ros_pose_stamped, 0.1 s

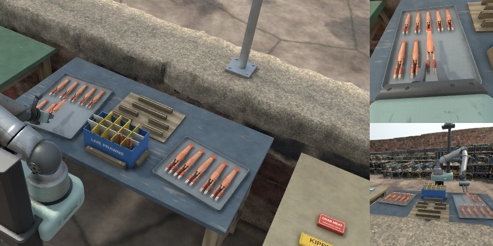R 421 350 72, 75 10 -66, 13 -99 0, 25. Base. Camera -639 -761 1401, 69 27 -67, 45 -88 11
pose: {position: {x: 0.4208, y: 0.3498, z: 0.0720}, orientation: {x: -0.908, y: -0.058, z: -0.414, w: 0.029}}
gripper: {position: 0.0246}
base: {forward: 0.0000, left: 0.0000, turn_left: 0.000}

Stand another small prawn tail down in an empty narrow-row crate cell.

pose: {position: {x: 0.4216, y: 0.3300, z: 0.1160}, orientation: {x: -0.928, y: -0.054, z: -0.367, w: 0.025}}
gripper: {position: 0.0199}
base: {forward: 0.0000, left: 0.0001, turn_left: 0.000}
